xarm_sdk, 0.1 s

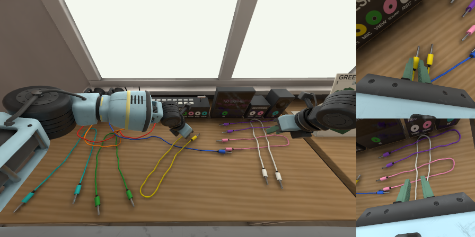R 490 -384 126, 42 1 -91, 1 -100 -1, 27. L 553 -39 26, 28 -33 -90, -77 -63 0, 13. Base. Head 0 46. Camera 190 0 503, 70 0 -72, 0 -100 0
right.set_servo_cartesian([489.7, -384.3, 125.7, -179.6, -24.9, 0.5])
right.set_gripper_position(210)
left.set_servo_cartesian([553.3, -39.4, 25.9, -179.7, -25.4, -50.8])
left.set_gripper_position(101)
base.move(0.0, 0.0, 0.0)
head.move(0.0, 45.7)

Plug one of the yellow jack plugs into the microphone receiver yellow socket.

right.set_servo_cartesian([489.4, -384.4, 126.1, -179.6, -24.9, 0.5])
left.set_servo_cartesian([551.0, -33.8, 72.7, -179.7, -25.3, -49.0])
left.set_gripper_position(1)
base.move(0.2, 0.0, 0.0)
